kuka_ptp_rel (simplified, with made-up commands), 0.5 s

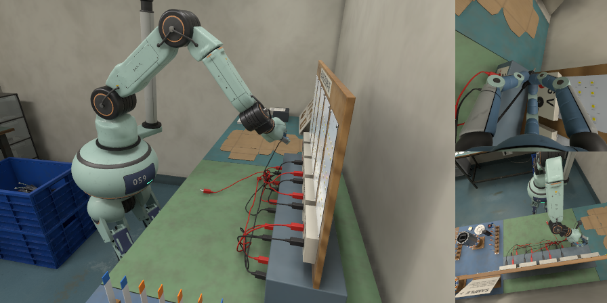R joints -18 38 99 -93 -49 102, 494 379 193, 8 85 -52, 88 18 43, 3, tips 0 -12 146, 3 2 142, -9 9 146. Torso joints 283. Base. Camera 860 -543 556, -52 75 -40, 82 57 -1

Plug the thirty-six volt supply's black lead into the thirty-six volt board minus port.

PTP_REL {A1 -1.30, A2 -0.02, A3 -0.63, A4 0.35, A5 0.85, A6 0.92}
GRIP(9.1)
SET_thumb({thumb_x -1.0, thumb_y 6.0, thumb_z -5.0})
SET_index({index_x -5.8, index_y -3.8, index_z -5.2})
SET_middle({middle_x 6.0, middle_y -3.1, middle_z -7.0})
